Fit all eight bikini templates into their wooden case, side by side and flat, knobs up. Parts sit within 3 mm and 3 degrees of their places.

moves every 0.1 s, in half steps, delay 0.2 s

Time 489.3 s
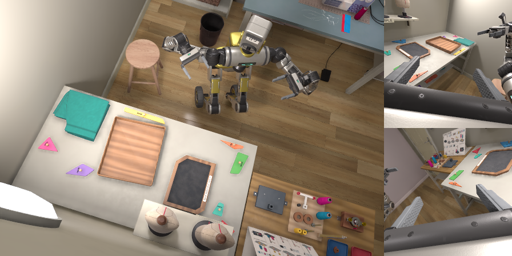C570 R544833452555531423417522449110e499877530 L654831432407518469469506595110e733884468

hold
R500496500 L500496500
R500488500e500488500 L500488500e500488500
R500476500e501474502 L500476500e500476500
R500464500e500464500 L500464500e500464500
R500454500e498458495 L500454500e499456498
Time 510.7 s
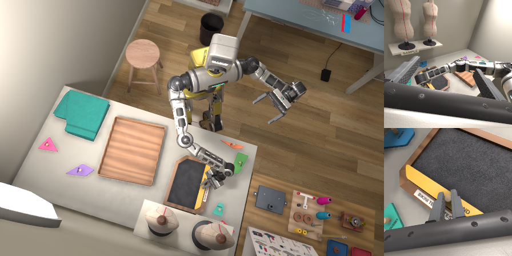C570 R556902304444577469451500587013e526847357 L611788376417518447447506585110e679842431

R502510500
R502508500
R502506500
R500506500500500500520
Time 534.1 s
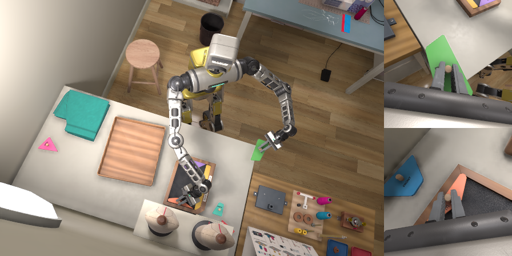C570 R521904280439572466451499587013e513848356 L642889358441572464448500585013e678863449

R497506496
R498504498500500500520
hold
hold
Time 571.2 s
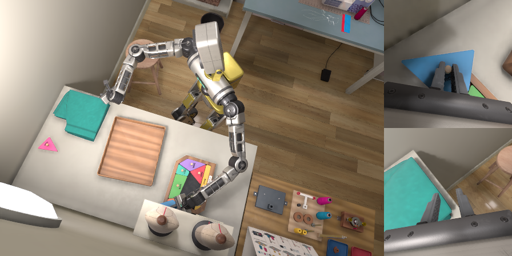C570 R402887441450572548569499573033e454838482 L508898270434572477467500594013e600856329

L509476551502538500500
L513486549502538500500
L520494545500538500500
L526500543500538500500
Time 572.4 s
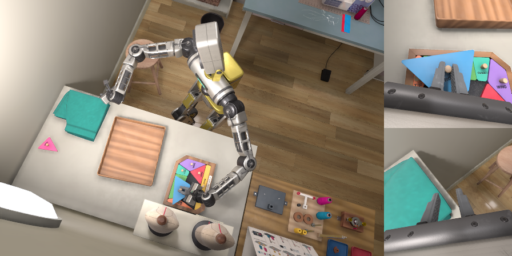C570 R402887441450572548569499573033e454838482 L523892299439572533548501588013e610852330

L547528517500528498500
L534540510502518498500
L518542507502510500500
L506534502
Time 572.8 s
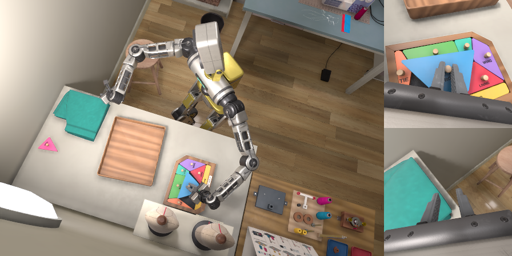C570 R402887441450572548569499573033e454838482 L536896304450572548570500572013e612852330

L500520500
hold
hold
hold
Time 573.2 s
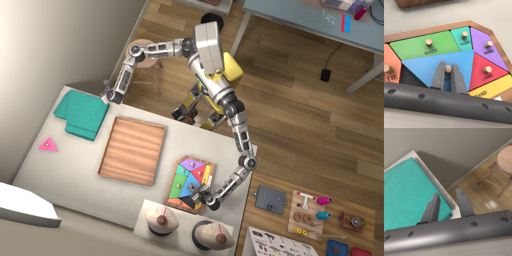C570 R402887441450572548569499573033e454838482 L537902305451571550572500570013e612854331

L500500500498500498500
L500504500
L500508498
L500512500
L502510502
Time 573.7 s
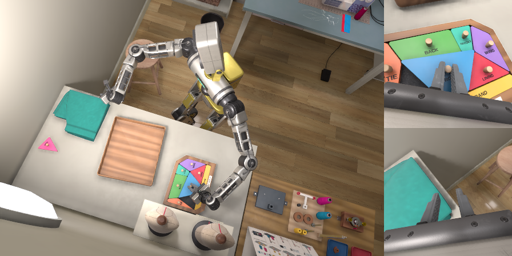C570 R402887441450572548569499573033e454838482 L537903305452572549572500570013e611854331

L502508506
L500506504
L500504502500500500519
L500502500
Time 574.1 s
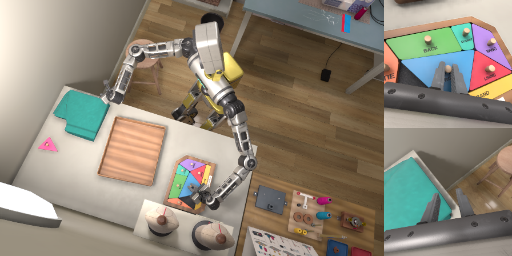C570 R402887441450572548569499573033e454838482 L538905305452572549572500570013e612854331

hold
hold
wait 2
R522498509500494500500e497488524 L500472500500498500500
R547498521500486500500e495482552 L498446496500496500500
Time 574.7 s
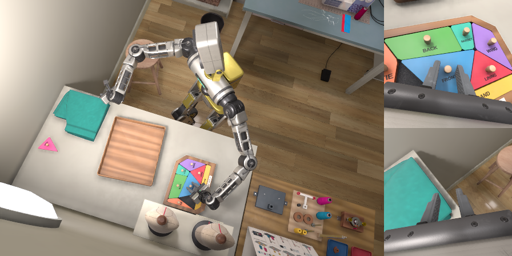C570 R402887441450572548569499573033e454838482 L538906305452572549572500570032e612855331

R568498534500480500500e496474568 L493440484502484502500
R582498539500476500500e500472572 L485452473504472504500
R588498541500474500500 L484468465504466504500
R588498541500474500500 L482480463502464504500
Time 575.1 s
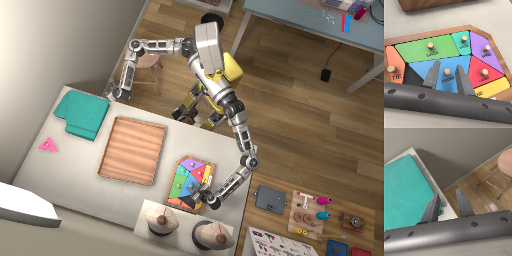C570 R414887446444572542560499580033e453833496 L536896303447571546565500576032e615850330

R584498539500476498500 L482486463502464504500
R580500536500478498500 L484486463502464504500
R562500529500482500500 L484486465502466506500
R543498520502488500500 L484488467502468506500
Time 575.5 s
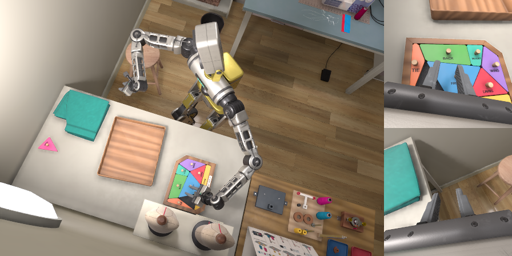C570 R430886454438572531545500589033e455832506 L533891296436569533546500589032e617848331

R521500511 L487492473502474504500
L491494481500482502500
R500500500500500500500 L495496490500490502500
hold
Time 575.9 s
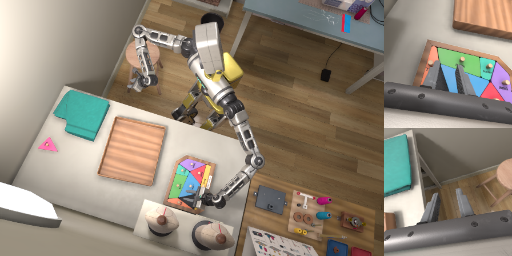C570 R440886458435572526536499593033e457833513 L530889289427566518524500597032e619846331

L500502500500500500500
R500500500
hold
B500500495
B500500486
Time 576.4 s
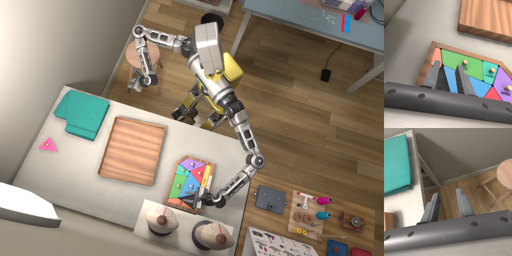C570 R440886458435572526536499593033e457833513 L529888288426566515520500598032e620846331

B500500475
B500500466
R500500502 L498500502 B500500457
B501500448
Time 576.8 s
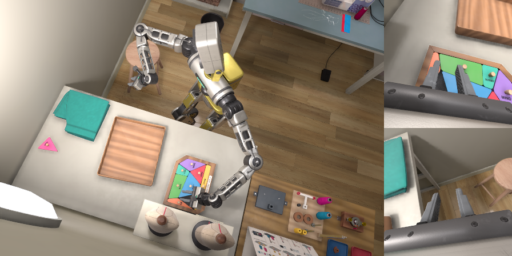C570 R441886465437572529541499591033e461833520 L521888290427566519525500597032e612846328

B501500440
L498500500 B500500434
R500500502 B500500429
B500500425
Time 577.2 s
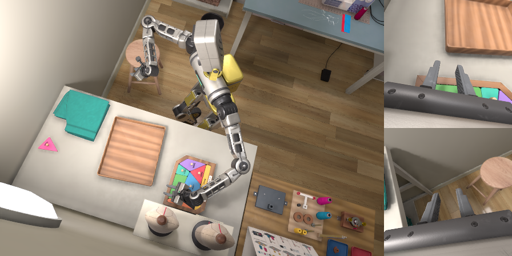C570 R445886486442572539555499583033e475833538 L495889300431566531541500591032e589846322

B501500422
B501500420
B500500420
B500500421
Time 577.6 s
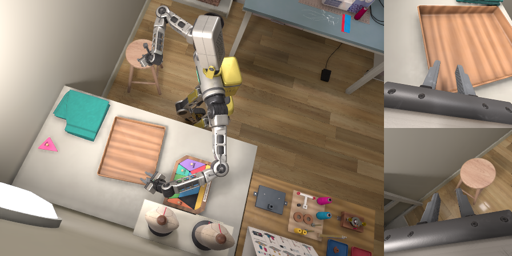C570 R457886513453572551573499568033e499833557 L462889321440566546561500579032e559846320

L500498500 B500500424
B501500427
B501500432
B500500438
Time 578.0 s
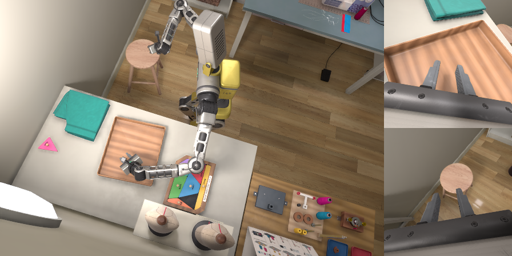C570 R475886538466572561587499549033e526833570 L435888350453566558578500563032e529846326

B500500446
L501500499 B500500454
R499500499 B500500462
L500500497 B500500471
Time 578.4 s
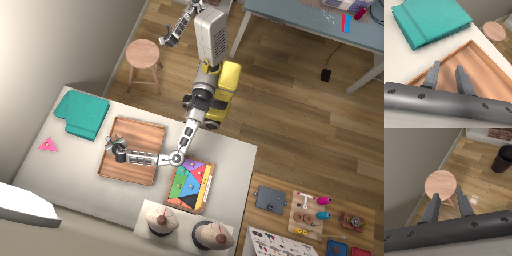C570 R492886553478572566594499533033e547833576 L419888375464566566588500548032e509846334

B500500481
R498500499
L503500497 B504500500
R498500499 B512500506
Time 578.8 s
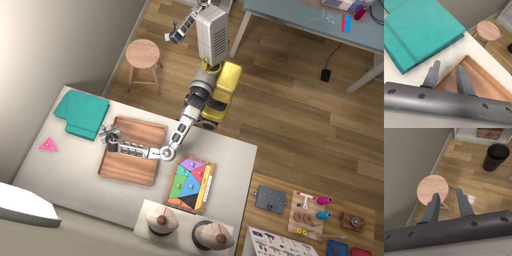C570 R500886558483572567597499525033e554833576 L414888386469566569591500541032e502846338

B522500510
B531500514
B540501517
B548501521
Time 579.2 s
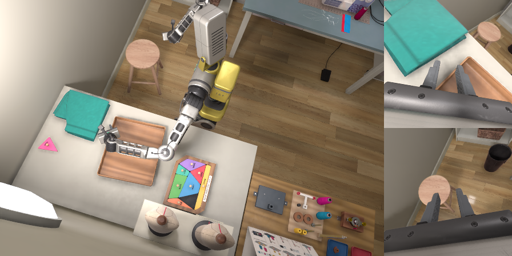C570 R492886559481572567596499527033e543833579 L409888385467566568590500543032e497846339

B555501524
B560501526
B564502528
R499500499 B566502529
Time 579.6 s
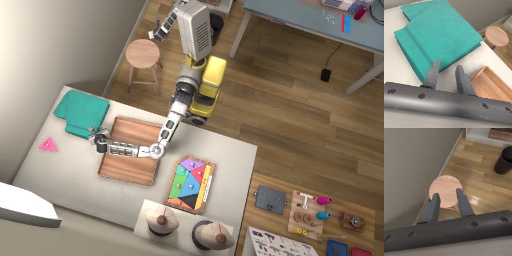C570 R464886561477572566594499534033e511833584 L393888382463566566587500549032e483846342

B567502530
B568502530
B567502530
B564502528
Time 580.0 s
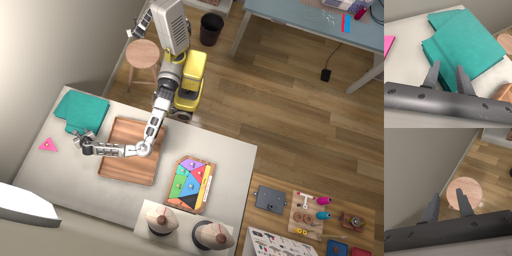C570 R427886560471572563591499542033e471833588 L372888376457566562583500556032e465846344

L502500499 B559501526
B553501524
B546501521
B539501518
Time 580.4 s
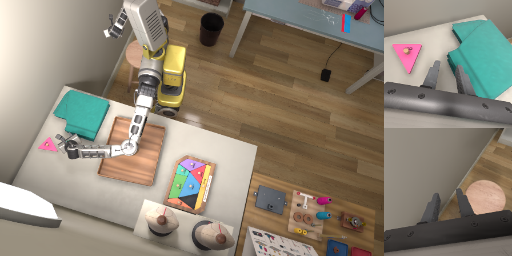C570 R392886556466572561587499549033e435833588 L353889368452566558578500563032e449846344

R503500501 L500500500 B531500514
B521500509
L501498502 B511500505
hold
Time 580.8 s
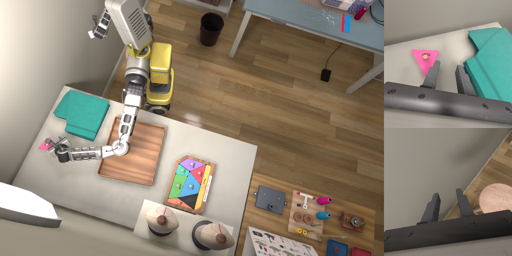C570 R372886553463572559584499554033e416833587 L342889363450566556574500567032e441846344

hold
L500500500
hold
hold
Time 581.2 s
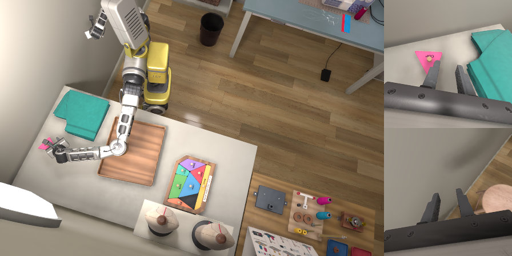C570 R370886552463572559584499554033e415833586 L341888362449566556574500567032e440846344

hold
L494504499501490502500
L486508497501480502500
L480510494501472502500
L476512492502466503500
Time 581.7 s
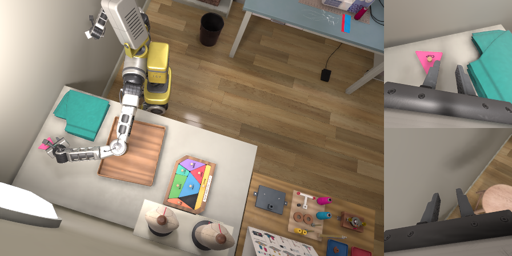C570 R370886552463572559584499554033e415833586 L341889362447565554572500569032e441846344

L476514492502464503500
L476516492502462503500
L474518493502464503500
L478522495502466503500
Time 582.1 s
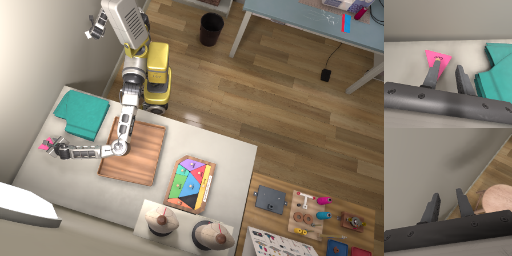C570 R370886552463572559584499554033e415833586 L335892360433564539551501586032e443843343

L483526496502474503500
L489528498501484502500
L494518499500492500500
hold
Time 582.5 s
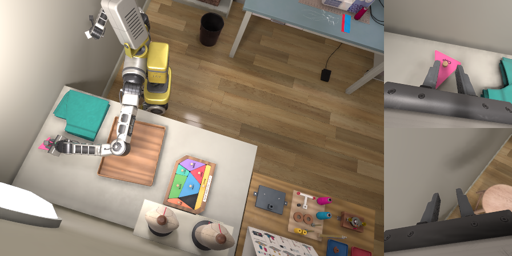C570 R370886552463572559584499554033e415833586 L331897359425561524530500595032e442845343

L500500500
hold
L497504499
L487516502
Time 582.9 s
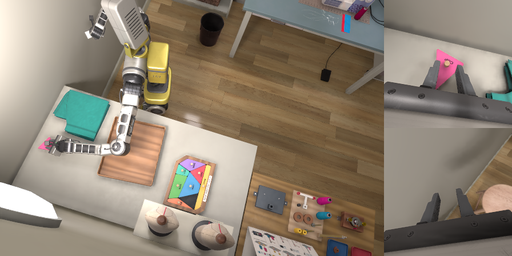C570 R370886552463572559584499554033e415833586 L331899359424561522528500596032e441845343

L476530506
L472536509
L477534508
L484528505
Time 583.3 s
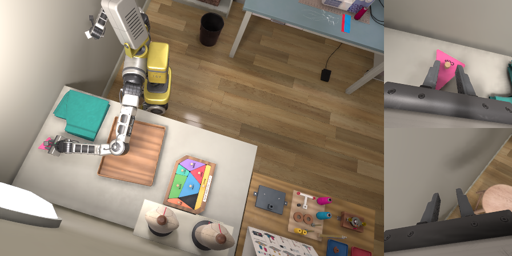C570 R370886552463572559584499554033e415833586 L327903360424561522528500596032e438853346

L491518504
L494508502
hold
hold
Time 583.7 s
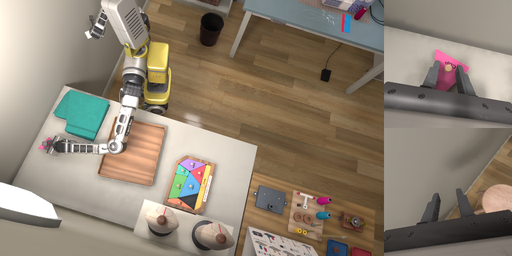C570 R370886552463572559584499554033e415833586 L324908361424561522528500596032e435857349

L500502500500500500467
hold
L500500500
hold
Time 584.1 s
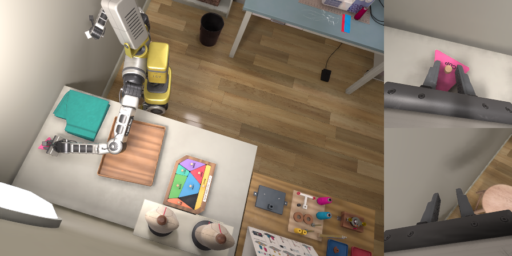C570 R370886552463572559584499554033e415833586 L323908361424561522528500596019e435857349

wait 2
L502476499
L502448499
L501426502
L502422506
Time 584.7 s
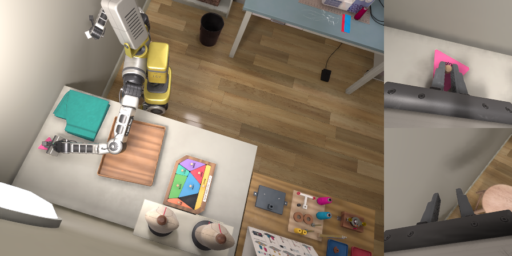C570 R370886552463572559584499554033e415833586 L324907361424561522528500596013e435856348

L503434508
L505454511502502499500
L504478509
hold
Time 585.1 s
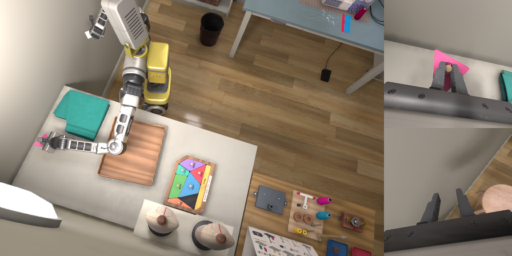C570 R370886552463572559584499554033e415833586 L324890362424562522528500596013e437846345

L500500500
hold
B499500501
B497500508
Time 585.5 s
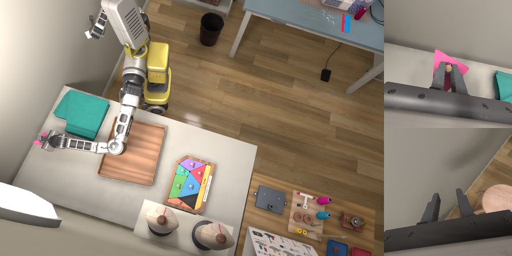C570 R370886552463572559584499554033e415833586 L325888363425562523529499596013e437846344

B492500523
L502500499 B486500539
R501498497 B481499552
L503498498 B478499562
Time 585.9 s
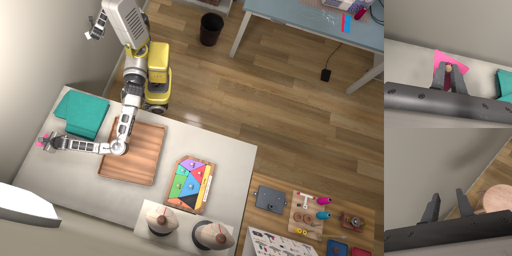C570 R369886549461572558582499557033e413833585 L329888359424562521526500597013e443846343

R499500498 B476498568
L502500499 B476498570
B477498567
L500500500 B479499560
